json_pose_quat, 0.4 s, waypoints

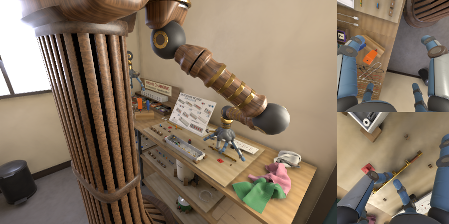R 519 -357 40, 0 0 -100, 98 -21 0, 10, tips 0 -15 179, 146 0 158, 0 15 178, -146 0 158. L 452 479 345, 0 0 -100, -67 -75 0, 195, tips 0 110 179, 110 0 179, 0 -110 179, -110 0 179. Camera -393 -626 677, 72 58 -37, 63 -78 0
{"right": {"position": [0.519, -0.357, 0.040], "rotation": [0.001, -0.777, -0.629, 0.000], "gripper": 0.010, "thumb": [0.000, -0.015, 0.179], "index": [0.146, 0.000, 0.158], "middle": [0.000, 0.015, 0.178], "ring": [-0.146, 0.000, 0.158]}, "left": {"position": [0.452, 0.479, 0.345], "rotation": [0.000, -0.934, 0.357, -0.001], "gripper": 0.195, "thumb": [0.000, 0.110, 0.179], "index": [0.110, 0.000, 0.179], "middle": [0.000, -0.110, 0.179], "ring": [-0.110, 0.000, 0.179]}}

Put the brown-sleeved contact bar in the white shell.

{"right": {"position": [0.520, -0.357, 0.031], "rotation": [0.004, -0.777, -0.630, 0.006], "thumb": [0.000, -0.014, 0.179], "index": [0.146, 0.000, 0.157], "middle": [0.000, 0.014, 0.178]}, "left": {"position": [0.452, 0.480, 0.345], "rotation": [0.000, -0.936, 0.352, -0.001]}}
